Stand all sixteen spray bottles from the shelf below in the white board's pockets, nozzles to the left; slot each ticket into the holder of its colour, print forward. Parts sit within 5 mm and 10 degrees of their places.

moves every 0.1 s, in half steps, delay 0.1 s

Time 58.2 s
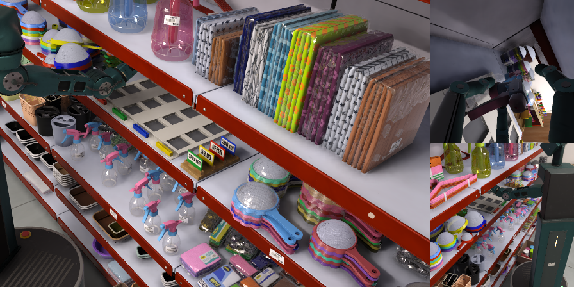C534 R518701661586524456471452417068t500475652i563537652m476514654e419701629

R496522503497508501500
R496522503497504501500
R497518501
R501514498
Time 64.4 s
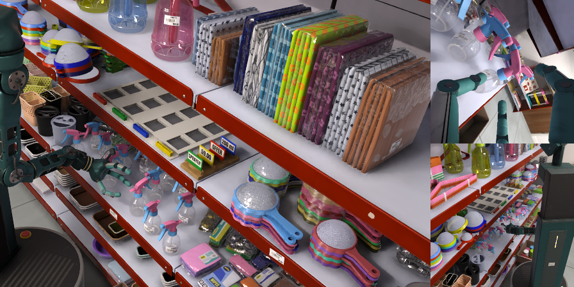C534 R446798608588524459474452416087t500459652i563537652m465520652e355757565

hold
R520500490500502500500
R542500482
R553500477500502500500
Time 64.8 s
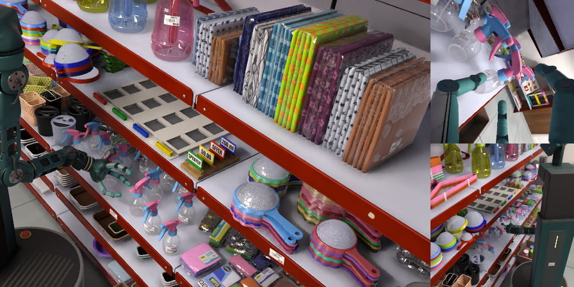C534 R448798607588524459474452416087t500459652i563537652m465520652e355757566

R552500476
R543498481
R529498485
R515500492
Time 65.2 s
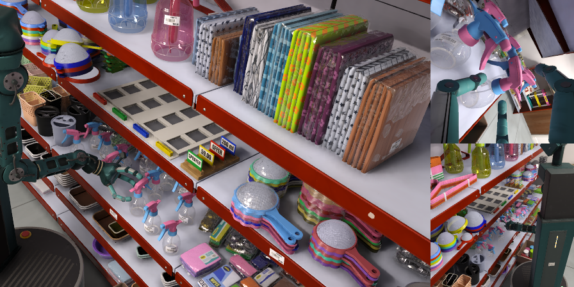C534 R458798603588524458473452417087t500459652i563537652m465520652e356757569

hold
hold
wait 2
Rt500507500m505497500
Rt500506501m503498501
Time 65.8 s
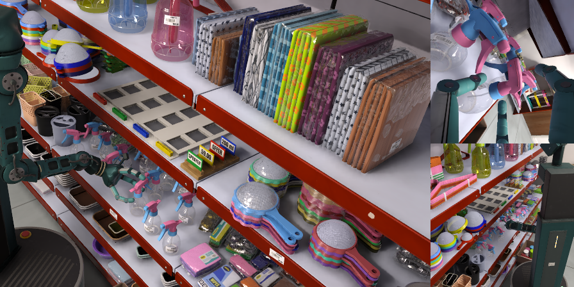C534 R459798602588524458474452417086t500460652i563537652m465520652e356757570

Rt500506501m503498501
Rt500506501m503498501
Rt500508500m503498501
Rt500508499m504498501
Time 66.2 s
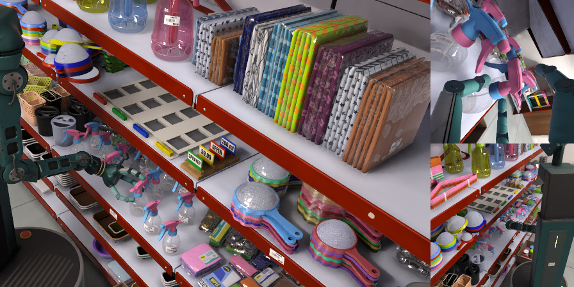C534 R459798602588524458474452417076t500469653i563537652m469518653e356757569

Rm504497500
Rm505497500
Rt500501500m505497500
Rm505497499
